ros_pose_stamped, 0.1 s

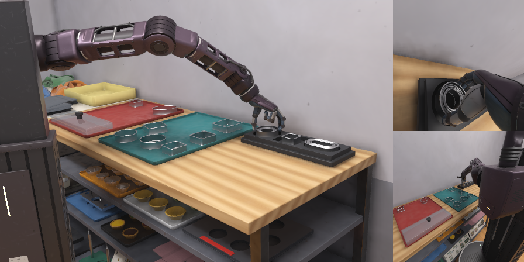R -42 -767 49, -1 -1 -100, -30 -95 1, 66, tips 13 0 105, 20 79 105, 5 79 105, -8 36 47, -18 35 42. Base. Camera -1202 -266 428, 93 -22 -29, -24 -97 -5
pose: {position: {x: -0.0416, y: -0.7667, z: 0.0492}, orientation: {x: 0.988, y: -0.153, z: -0.007, w: 0.006}}
gripper: {position: 0.0664}
thumb: {thumb_x: 0.0131, thumb_y: -0.0001, thumb_z: 0.1048}
index: {index_x: 0.0202, index_y: 0.0790, index_z: 0.1051}
middle: {middle_x: 0.0047, middle_y: 0.0788, middle_z: 0.1053}
ring: {ring_x: -0.0081, ring_y: 0.0356, ring_z: 0.0470}
little: {little_x: -0.0184, little_y: 0.0349, little_z: 0.0423}
base: {forward: 0.0000, left: 0.0000, turn_left: 0.000}

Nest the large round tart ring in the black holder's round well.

pose: {position: {x: -0.0422, y: -0.7664, z: 0.0441}, orientation: {x: 0.987, y: -0.158, z: -0.001, w: 0.006}}
gripper: {position: 0.0516}
thumb: {thumb_x: 0.0135, thumb_y: 0.0115, thumb_z: 0.1057}
index: {index_x: 0.0191, index_y: 0.0721, index_z: 0.1064}
middle: {middle_x: 0.0047, middle_y: 0.0747, middle_z: 0.1053}
ring: {ring_x: -0.0082, ring_y: 0.0357, ring_z: 0.0470}
little: {little_x: -0.0182, little_y: 0.0350, little_z: 0.0422}
